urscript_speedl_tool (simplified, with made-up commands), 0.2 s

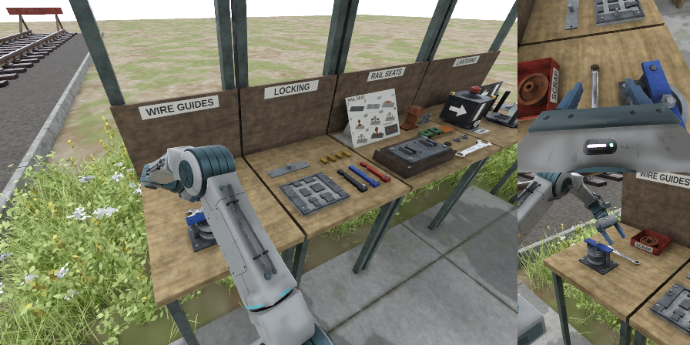R -188 592 655, 69 64 33, 42 2 -91, 80. Base. Camera 1503, 0 60 80, 100 0 0

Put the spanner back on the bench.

speedl(in_tool([0.175, 0.110, -0.142, 0.00, 0.00, 0.00]), a=5)
rq_move(69)
set_base([0.000, 0.000, 0.00])
